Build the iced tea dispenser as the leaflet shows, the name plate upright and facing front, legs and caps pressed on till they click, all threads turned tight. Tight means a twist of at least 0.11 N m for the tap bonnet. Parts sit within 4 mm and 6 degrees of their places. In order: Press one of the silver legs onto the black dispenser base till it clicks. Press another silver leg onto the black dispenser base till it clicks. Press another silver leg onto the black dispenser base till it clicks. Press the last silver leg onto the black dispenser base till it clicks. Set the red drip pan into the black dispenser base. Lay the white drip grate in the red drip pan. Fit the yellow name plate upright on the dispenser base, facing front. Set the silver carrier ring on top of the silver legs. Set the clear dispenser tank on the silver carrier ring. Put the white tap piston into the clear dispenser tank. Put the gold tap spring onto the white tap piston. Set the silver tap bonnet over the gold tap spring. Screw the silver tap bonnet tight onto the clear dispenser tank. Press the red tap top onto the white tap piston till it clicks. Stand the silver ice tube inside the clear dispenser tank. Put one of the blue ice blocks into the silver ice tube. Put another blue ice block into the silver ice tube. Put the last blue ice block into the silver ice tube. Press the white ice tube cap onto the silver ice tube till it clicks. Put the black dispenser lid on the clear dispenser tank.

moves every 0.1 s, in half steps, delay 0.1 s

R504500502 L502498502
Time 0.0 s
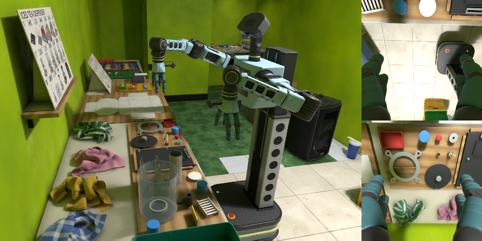C524 R474604596500600500523500403112t519434631i519566631m481566631r481434631e524562653 L549616494500600500477500597111t519566631i519434631m481434631r481566631e620588490

R502494502 L502494502
R501484504e500488496 L502484502e500482500
R501468504e500472496 L502468502e500468500
R503452504e500454498 L504450502e500450500
R503438504e503446492 L503436504e500434500
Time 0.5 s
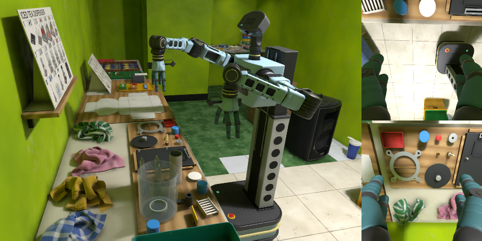C524 R474601596500600500523500403112t519434631i519566631m481566631r481434631e524561653 L548613493500600500477500597111t519566631i519434631m481434631r481566631e620586490

R504434502e503444492 L504434502e500430500
R504432502e503442492 L502434502e500430500
R504434502e501442492 L502434502e500432500
R502438502e501442494 L502436502e500436500
R501440504e500442496 L501438504e500436500
